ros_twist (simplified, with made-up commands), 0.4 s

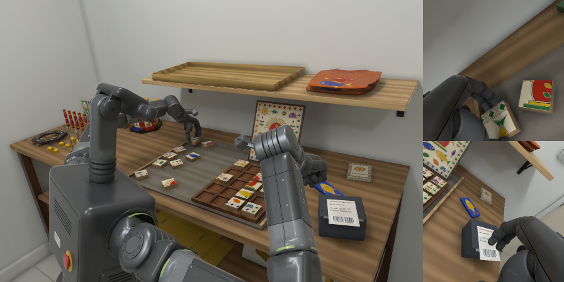R 449 -321 1010, 17 3 -99, 97 17 17, 54, tips 15 12 124, 24 81 126, 6 82 125, -10 40 66, -22 39 59. L 670 466 848, 0 0 -100, -94 -35 0, 44, tips 15 -17 124, 24 -76 125, 6 -75 125, -10 -40 64, -21 -39 58. Base. Camera -107 -731 1450, 54 74 -40, 78 -62 -9

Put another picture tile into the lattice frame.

right_twist: {linear: {x: 0.000, y: 0.000, z: 0.000}, angular: {x: 0.00, y: 0.00, z: 0.00}}
right_gripper: {position: 0.054}
right_thumb: {thumb_x: 0.000, thumb_y: 0.000, thumb_z: 0.000}
right_index: {index_x: 0.000, index_y: 0.000, index_z: 0.000}
right_middle: {middle_x: 0.000, middle_y: 0.000, middle_z: 0.000}
right_ring: {ring_x: 0.000, ring_y: 0.000, ring_z: 0.000}
right_little: {little_x: 0.000, little_y: 0.000, little_z: 0.000}
left_twist: {linear: {x: -0.048, y: -0.215, z: 0.050}, angular: {x: -0.01, y: 0.04, z: -0.63}}
left_gripper: {position: 0.029}
left_thumb: {thumb_x: 0.000, thumb_y: 0.000, thumb_z: 0.000}
left_index: {index_x: -0.001, index_y: 0.005, index_z: 0.000}
left_middle: {middle_x: 0.000, middle_y: 0.003, middle_z: -0.002}
left_ring: {ring_x: 0.000, ring_y: 0.000, ring_z: -0.008}
left_little: {little_x: 0.000, little_y: 0.000, little_z: -0.006}
cmd_vel: {linear: {x: 0.000, y: 0.000}, angular: {z: 0.000}}
